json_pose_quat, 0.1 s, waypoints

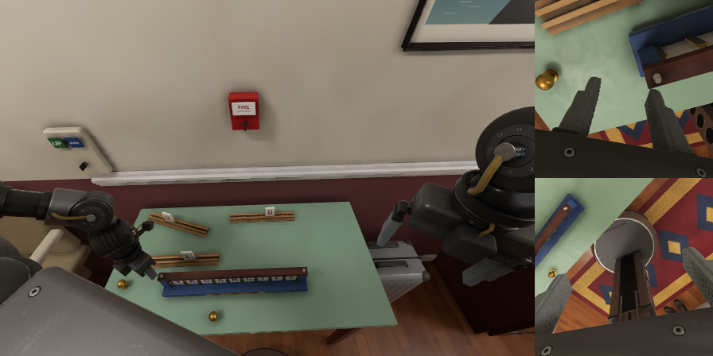R 363 -151 494, 0 0 -100, -18 -98 0, 110. L 254 471 139, -2 0 -100, -16 -99 0, 45. Head 20 45. Camera 146 28 813, 66 24 -71, 34 -94 0
{"right": {"position": [0.363, -0.151, 0.494], "rotation": [0.000, 0.996, -0.089, -0.001], "gripper": 0.110}, "left": {"position": [0.254, 0.471, 0.139], "rotation": [0.000, 0.997, -0.080, -0.008], "gripper": 0.045}, "head": [0.350, 0.785]}

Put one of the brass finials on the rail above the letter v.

{"right": {"position": [0.363, -0.151, 0.493], "rotation": [0.000, 0.996, -0.084, 0.000]}, "left": {"position": [0.237, 0.514, 0.138], "rotation": [-0.001, 1.000, 0.005, -0.005]}, "head": [0.345, 0.793]}
